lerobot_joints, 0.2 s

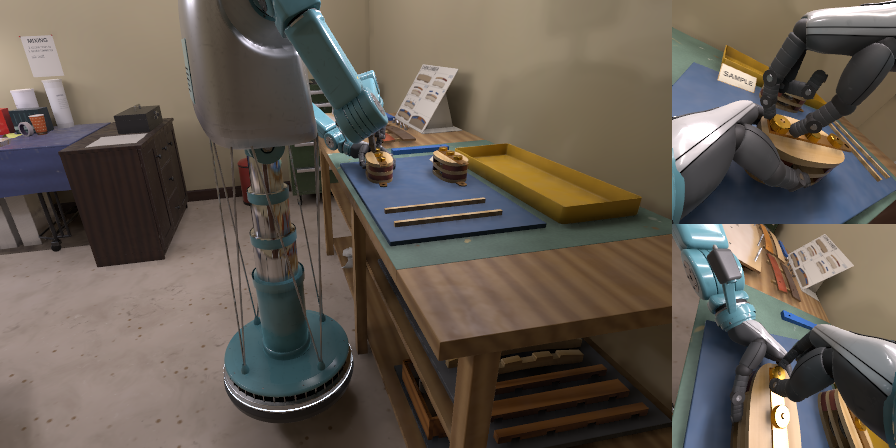R joints 24 27 -60 116 17 -69 28, 349 -29 951, -1 0 -100, 78 63 0, 9, tips 14 31 123, 15 66 125, 7 44 63. L joints 29 25 -83 75 20 15 96, 339 -62 901, -25 -92 -31, -97 24 6, 70, tips 16 -3 125, 22 -90 125, 5 -87 125. Torso joints 467. Base. Camera -218 -1164 1266, 32 85 -41, 93 -37 -5
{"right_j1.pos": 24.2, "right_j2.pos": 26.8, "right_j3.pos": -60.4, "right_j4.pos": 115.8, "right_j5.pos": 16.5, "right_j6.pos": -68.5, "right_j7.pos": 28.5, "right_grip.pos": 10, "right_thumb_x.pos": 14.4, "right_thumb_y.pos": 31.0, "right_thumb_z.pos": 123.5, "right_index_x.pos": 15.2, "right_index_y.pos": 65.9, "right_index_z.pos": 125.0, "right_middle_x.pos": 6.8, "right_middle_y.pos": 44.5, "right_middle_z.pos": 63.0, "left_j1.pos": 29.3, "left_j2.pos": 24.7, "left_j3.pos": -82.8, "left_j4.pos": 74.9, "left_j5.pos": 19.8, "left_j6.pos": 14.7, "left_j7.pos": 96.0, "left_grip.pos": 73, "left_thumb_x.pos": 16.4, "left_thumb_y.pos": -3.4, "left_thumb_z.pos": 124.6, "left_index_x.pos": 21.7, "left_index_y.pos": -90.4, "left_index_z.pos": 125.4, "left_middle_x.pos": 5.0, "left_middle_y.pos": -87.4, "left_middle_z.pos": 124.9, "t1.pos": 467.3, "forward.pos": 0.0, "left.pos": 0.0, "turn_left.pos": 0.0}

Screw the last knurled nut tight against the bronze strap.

{"right_j1.pos": 16.0, "right_j2.pos": 16.2, "right_j3.pos": -57.5, "right_j4.pos": 115.6, "right_j5.pos": -7.5, "right_j6.pos": -85.1, "right_j7.pos": 50.0, "right_grip.pos": 0, "right_thumb_x.pos": 17.0, "right_thumb_y.pos": 36.9, "right_thumb_z.pos": 122.4, "right_index_x.pos": 16.5, "right_index_y.pos": 55.9, "right_index_z.pos": 122.5, "right_middle_x.pos": 6.8, "right_middle_y.pos": 44.5, "right_middle_z.pos": 62.9, "left_j1.pos": 29.7, "left_j2.pos": 24.7, "left_j3.pos": -83.3, "left_j4.pos": 74.9, "left_j5.pos": 20.1, "left_j6.pos": 14.3, "left_j7.pos": 96.7, "left_grip.pos": 58, "left_thumb_x.pos": 20.0, "left_thumb_y.pos": -24.4, "left_thumb_z.pos": 123.7, "left_index_x.pos": 20.3, "left_index_y.pos": -73.3, "left_index_z.pos": 124.6, "left_middle_x.pos": 3.7, "left_middle_y.pos": -83.3, "left_middle_z.pos": 124.7, "t1.pos": 467.2, "forward.pos": 0.0, "left.pos": 0.1, "turn_left.pos": 0.0}
